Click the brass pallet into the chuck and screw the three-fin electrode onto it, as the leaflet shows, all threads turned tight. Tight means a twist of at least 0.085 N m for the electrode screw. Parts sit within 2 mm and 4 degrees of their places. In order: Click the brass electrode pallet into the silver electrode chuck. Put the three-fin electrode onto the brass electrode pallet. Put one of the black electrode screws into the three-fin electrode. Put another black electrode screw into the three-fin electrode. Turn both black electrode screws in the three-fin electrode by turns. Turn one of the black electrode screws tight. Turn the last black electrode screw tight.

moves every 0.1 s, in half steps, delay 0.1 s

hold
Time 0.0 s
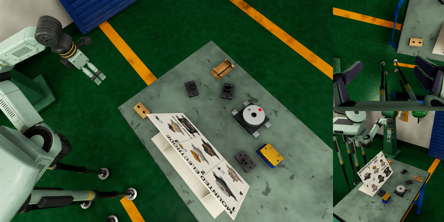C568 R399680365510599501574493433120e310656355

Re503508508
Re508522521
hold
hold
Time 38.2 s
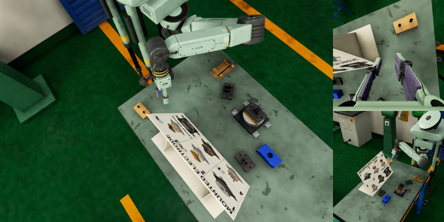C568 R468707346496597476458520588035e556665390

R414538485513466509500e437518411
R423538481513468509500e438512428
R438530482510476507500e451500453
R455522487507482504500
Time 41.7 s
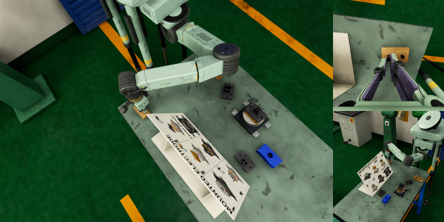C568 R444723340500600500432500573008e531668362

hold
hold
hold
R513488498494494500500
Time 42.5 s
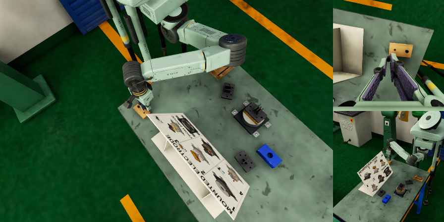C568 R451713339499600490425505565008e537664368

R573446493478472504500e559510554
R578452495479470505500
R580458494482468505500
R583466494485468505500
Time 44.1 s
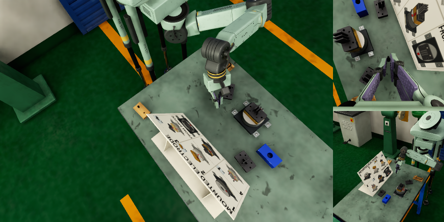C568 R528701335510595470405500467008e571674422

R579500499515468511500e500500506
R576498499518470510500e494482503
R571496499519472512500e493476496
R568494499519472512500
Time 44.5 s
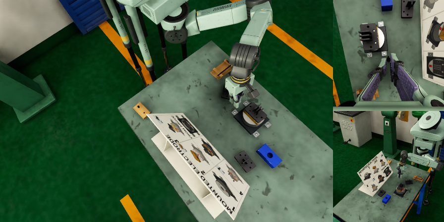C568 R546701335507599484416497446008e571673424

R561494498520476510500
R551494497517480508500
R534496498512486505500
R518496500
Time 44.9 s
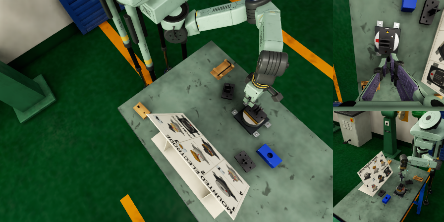C568 R558700335500600498426499432008e569670420

R506498500503498500500
hold
hold
hold
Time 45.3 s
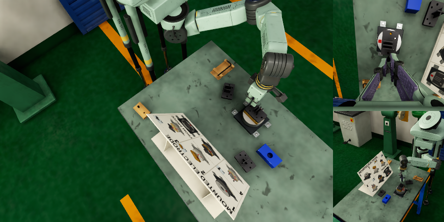C568 R560699335500600501428500431008e569669419

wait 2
R500520500e499496513
R500538500e500492518
R500544500e502502515
R500540500
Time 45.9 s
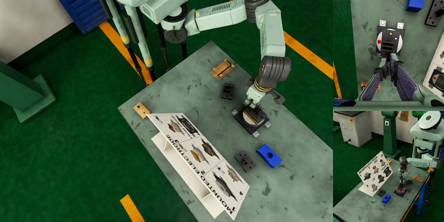C568 R560705335500600501428501431008e569669420

R500536500
R500528500
R500514500
hold
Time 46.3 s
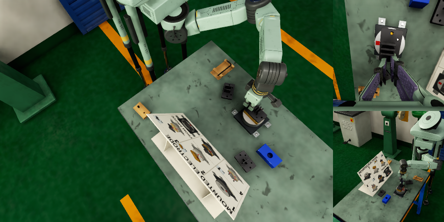C568 R560711335500600500428500431008e570671422

R499504499500500500500
hold
R499504499500504500500
R499504499500518500500
R500504500500532500500
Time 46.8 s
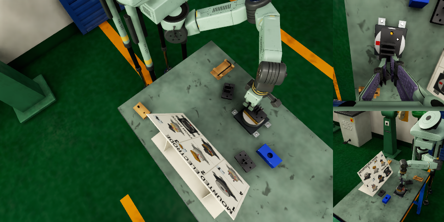C568 R560711335500600500427500431008e570671422

R500504500500544500500
R500504500500552500500
R500504500500556500500e500500503
R500504500500558500500e497488506
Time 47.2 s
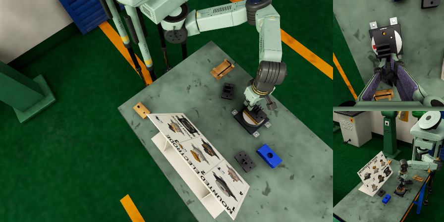C568 R560711335501600500408500461008e571674422

R500504500501556501500
R500502500501556501500
R500502500501550501500
R500502500500542500500
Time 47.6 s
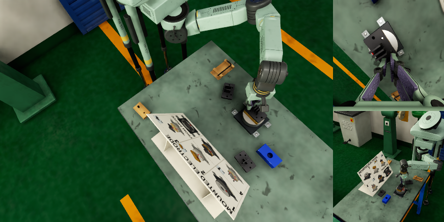C568 R561711335501600500400501501008e571673422

R500502500500526500500
hold
hold
R497502500501500501510
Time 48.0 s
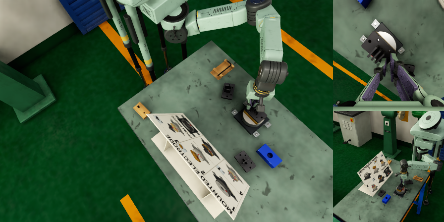C568 R561711335501600500401501516008e571674422

R497502500501500501506
hold
R500500500
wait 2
R500480500
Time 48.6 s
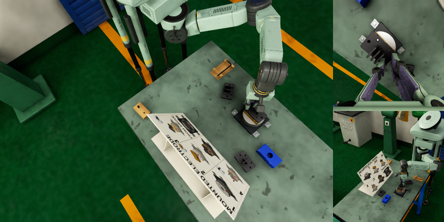C568 R561712335500600500401500516014e571675422

R494462500497500500503
R470458503490498496500
R442466504481494491505
R418474507472492489500
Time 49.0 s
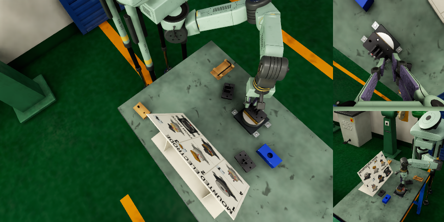C568 R558706336501600497401501515017e570672423

R404482508470492489504
R398488508471492490500
R396490508473492494503
R394494510477492498500
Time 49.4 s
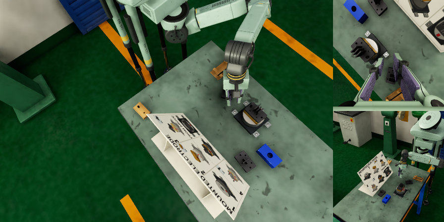C568 R539701337511597477401513508024e569667430

R396500511483492504500e493488483
R397506510489492509500e502512456
R396510508494494513503e500514443
R393512508497494516500e492494447
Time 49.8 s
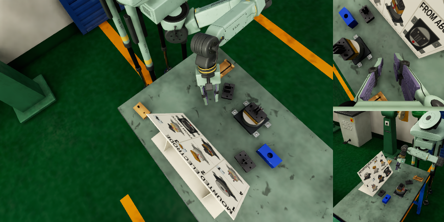C568 R516701340512593464401513500027e568665426

R393512511498494517500e487494440
R394514513501494517500e485498430
R396518511502494515500e481512410
R399518511505494512500e472508405
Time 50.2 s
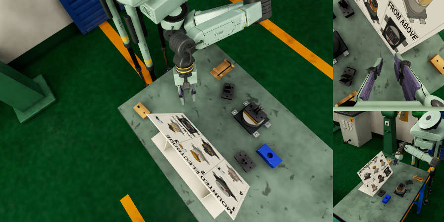C568 R493704342503593463400501495030e565664413

R396520511508492512503e462512396
R397520510511492512500e452500403
R396522511512494511500e445504402
R397524512513494509500e435508401
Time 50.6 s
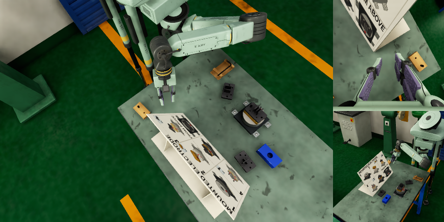C568 R474707344498594467401494489033e557665392

R397526512515492508500e427506408
R400526512517492508500e419518408
R407526513517494505500e421522418
R430522509516494503500
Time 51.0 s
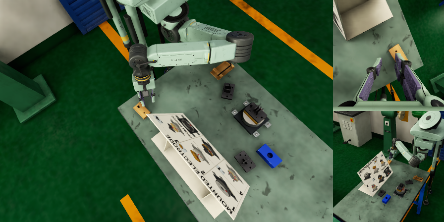C568 R448713347494598479402490482033e541667370

R448516507511496502500
R473508503504498501500
R490502499501500501500
hold
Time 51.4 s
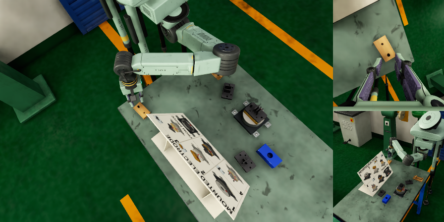C568 R437717349493599487403491478033e530668362

R500500500
hold
hold
hold
R501510496506500497495
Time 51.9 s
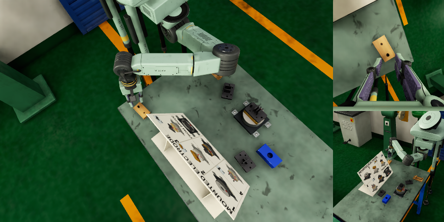C568 R436717348493599487403490478033e530668362

R499524489511500494486
R499536483517500491500
R500542482517502491500
R499538486511502494500
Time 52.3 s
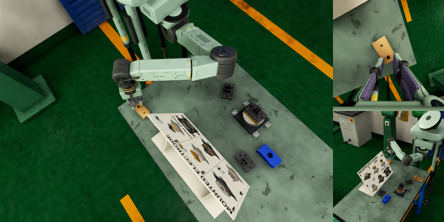C568 R436722346497600495403496477020e528670359

R500530494
R500516500
hold
hold
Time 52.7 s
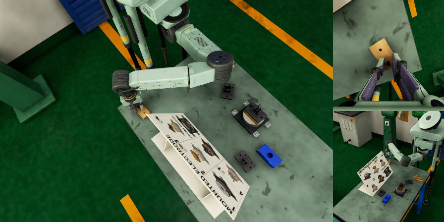C568 R436728345500600500402500478019e526673357

R500500500500500500481
hold
hold
hold
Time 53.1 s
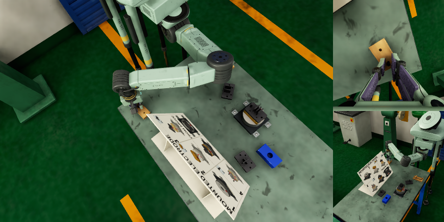C568 R436728345500600500402500478011e526673357

hold
hold
hold
hold
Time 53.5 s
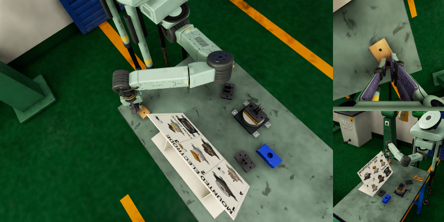C568 R436728345500600500402500478008e526673357

hold
hold
R500484500
R500468500
R500460500
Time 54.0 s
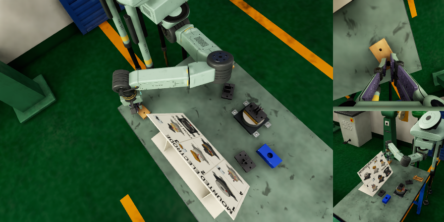C568 R436727345500600500402500478008e526672357

R501464499e496490502
R501478499
hold
hold
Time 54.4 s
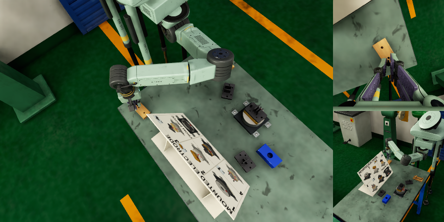C568 R436720344500600500402500478008e525670358

R514486496494496500500
R532470494490490502500
R553452492485486502500
R569440486480482504500
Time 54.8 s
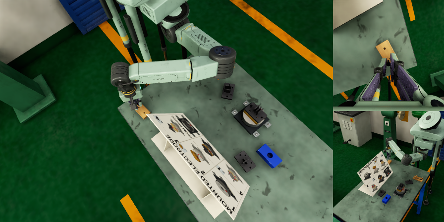C568 R440717344499600496403498475008e529668361

R576434485478480504500
R581436484478480504500e566490565
R587440484480478504500
R591446482483476504500
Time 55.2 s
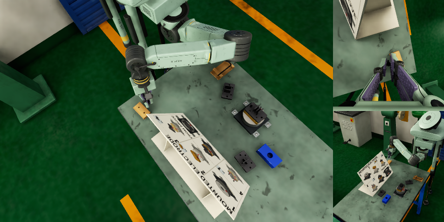C568 R456703341497598479408490463008e543664374

R592454481483476504500
R595462481486476504500
R601470481490474502500e547518561
R604478480490472502500e541522559
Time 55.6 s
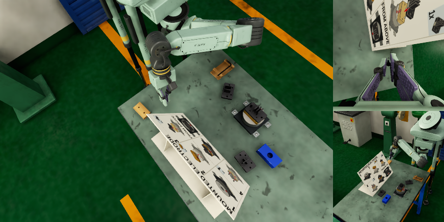C568 R476692337498594467417481448008e556665390

R602488482493474502500e537522558
R605494482496474499500e531518555
R608502482499472499500e526502567
R608506482499472499500e518486573
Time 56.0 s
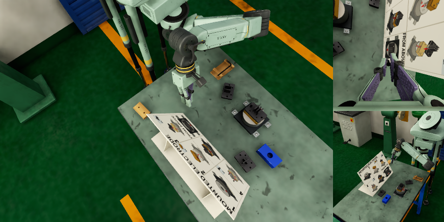C568 R499689333504593463429476434008e564670402

R604508483500472500500
R607510483503472503500
R604514483506474505500
R605514482507474507500
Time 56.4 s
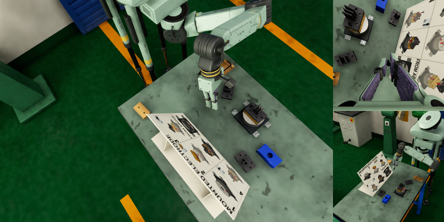C568 R522691329511593465444476420008e568670415

R604514483512474508500
R604516483516472509500
R598520484518474510500e495492490
R595520484521476513500e489480485
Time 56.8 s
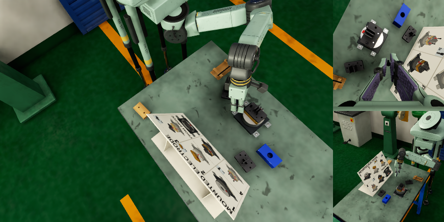C568 R545694325510597476463481409008e569672417

R593518487523476513500
R583516486522478512500
R562514488517482508500
R542510492514488505500
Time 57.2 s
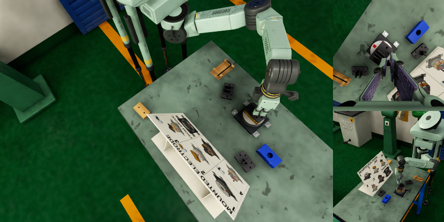C568 R566698322502600493481494402008e567669411

R522504496507494501500
hold
R499500499500500500500
R499500499
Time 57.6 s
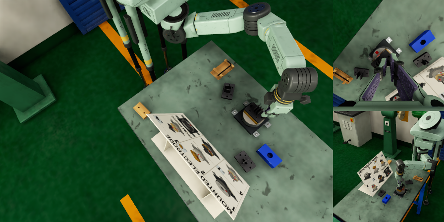C568 R572699321500600500487500401008e566669406

hold
hold
hold
R500518500
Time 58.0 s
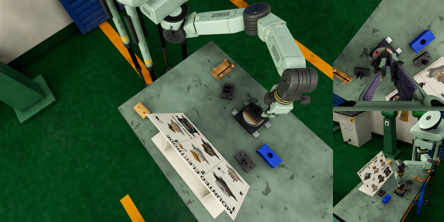C568 R572700321500600500487500401008e565669406

R500536500
R501544499
R500540497
R499534499
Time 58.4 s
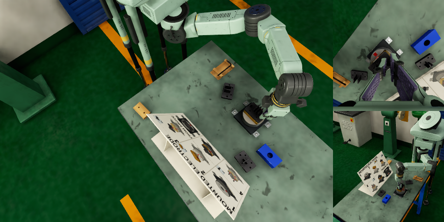C568 R572706321500600500487500401008e567673407

R499528501e505506510
R500516500e502500507
Re499496501
hold
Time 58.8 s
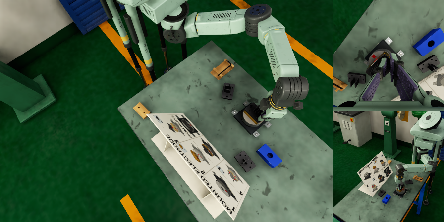C568 R572711321500600500487500401008e568674408

hold
R499504499500516500500
R500504497500534500500
R498504496500546500500
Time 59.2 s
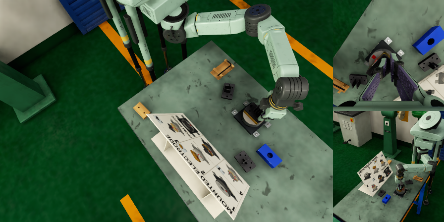C568 R571711321500600500479500402008e568674408

R498502496500552500500
R498502496500556500500
R497502497500556500500e497488503
R497502497500558500500
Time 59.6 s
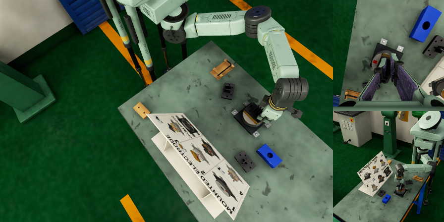C568 R571711320500600500444500417008e568675407

R497502497500556500500
R497502497500548500500
R497502497500540500500
R499502499500524500500
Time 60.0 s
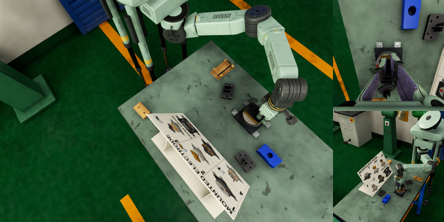C568 R571711320500600500419500442008e567674407

hold
hold
R499502499500500500510
R499502499500500500505
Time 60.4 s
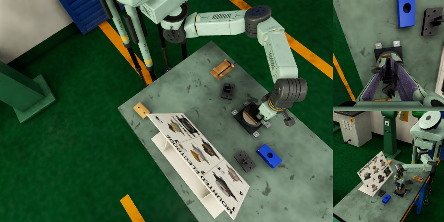C568 R571711320501600500413501451008e568674407

hold
hold
R501500501
hold
hold
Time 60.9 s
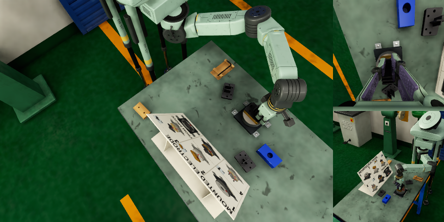C568 R571712320501600500413501451014e568674407

hold
R500480500
R500460500
R497454500
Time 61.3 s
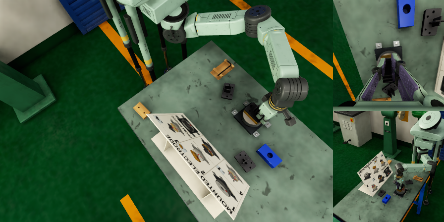C568 R571709320500600500413500451014e567674407

R497458503500498500500
R497470516500486500500
R493484532500472500540
R488498543500466500540
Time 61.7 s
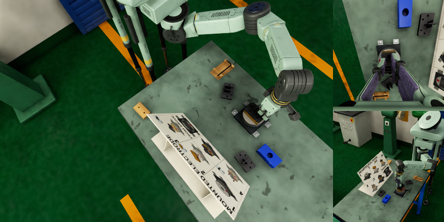C568 R570701322500600500417500444014e566669407

R488506543500464500540
R493504526499450501540
R499502510500434503540
R499500501501418501538
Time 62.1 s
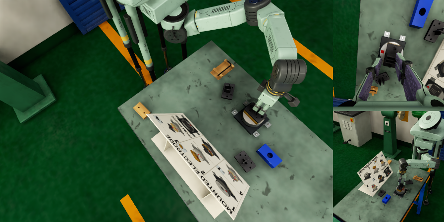C568 R568702329501600499436500424037e567668416

R500500500500406500500
R500500500500400500500
R500500500500398500500
R500500500500412500500
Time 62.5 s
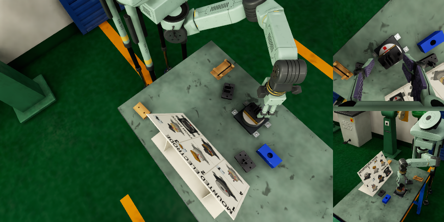C568 R568702329500600500507500400075e566663417

R500500500500426500500
R500510500500444500500e503506500
R500522500500460500500e513526501
R501534499499478501500e514530502
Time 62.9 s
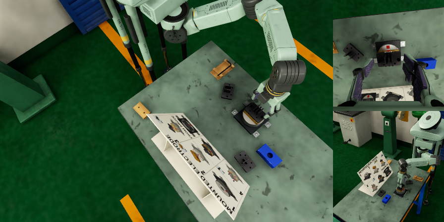C568 R568703329501600500555500416074e564660418

R500538500
R500538500
R500534500
R500522500
